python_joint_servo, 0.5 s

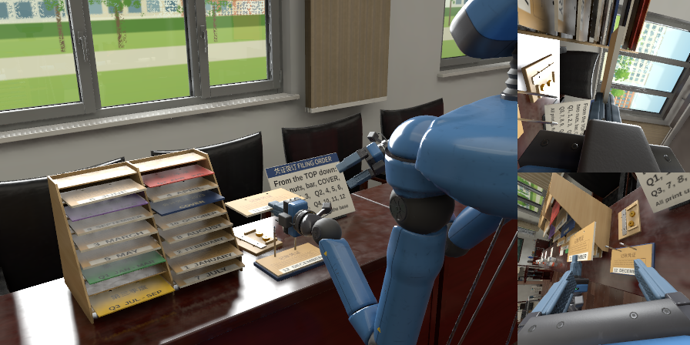R joints 4 32 121 50 -105 -150, 589 -87 1031, 49 70 -51, 25 -68 -69, 94. L joints -11 4 123 -19 -38 105, 636 152 975, 100 1 2, -2 0 100, 5. Torso joints 501. Base. Camera -483 953 1509, 79 -53 -30, -57 -82 -3
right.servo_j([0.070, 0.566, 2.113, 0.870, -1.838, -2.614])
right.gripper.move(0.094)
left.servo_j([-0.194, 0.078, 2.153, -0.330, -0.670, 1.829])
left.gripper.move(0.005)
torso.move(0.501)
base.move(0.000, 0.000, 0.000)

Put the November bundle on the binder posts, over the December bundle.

left.servo_j([-0.427, -0.017, 2.038, -0.793, -0.599, 2.261])
left.gripper.move(0.000)
